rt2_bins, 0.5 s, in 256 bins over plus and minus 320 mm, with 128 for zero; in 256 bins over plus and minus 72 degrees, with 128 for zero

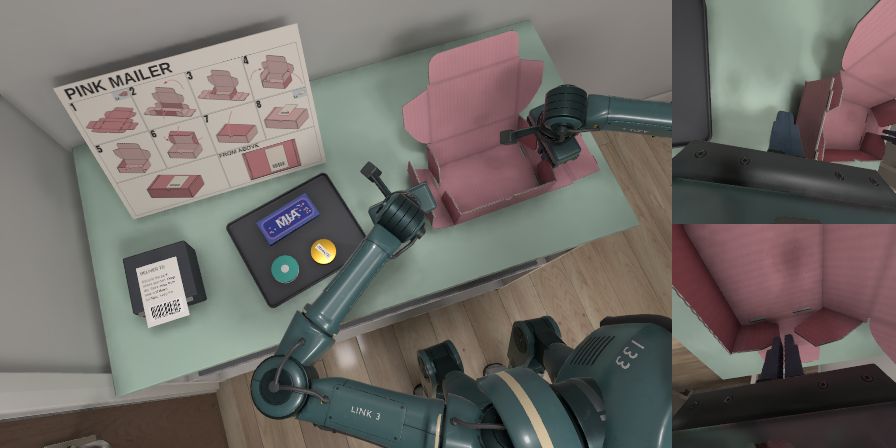R 504 -102 59, 3 -27 -96, 99 10 0, 5. L 471 212 74, 41 -27 -87, 9 -94 34, 0. Base. Camera 188 422 958, 29 -7 -95, -25 -97 0

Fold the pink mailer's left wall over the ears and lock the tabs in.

0 128 130 144 128 129 136 109 128 128 128 128 128 128 255 128 128 128
